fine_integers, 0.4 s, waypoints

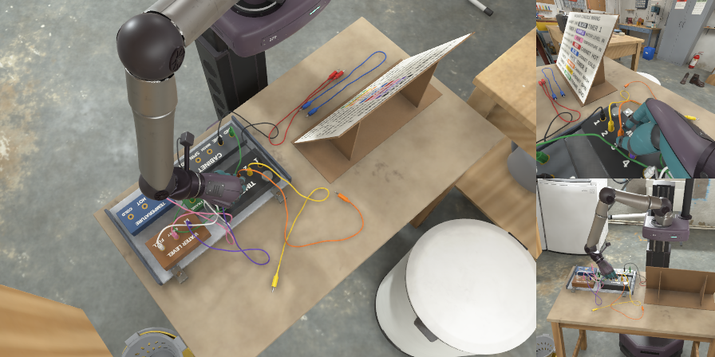R 268 -249 71, -25 46 -85, 86 51 2, 0, tips 15 35 126, 16 56 127, 6 44 64, -10 43 57, -22 41 52. Base. Camera 698 -431 1149, -33 20 -92, 63 78 -5
26819,-24943,7127,-12968,-23093,-3933,20,1530,3493,12595,1580,5613,12678,641,4414,6438,-974,4277,5738,-2186,4135,5211,0,0,0

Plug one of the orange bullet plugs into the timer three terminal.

26906,-25141,6966,-12969,-23097,-3935,0,1539,4877,12192,1774,4280,12303,638,4412,6471,-982,4253,5759,-2119,4087,5266,-10,-11,0
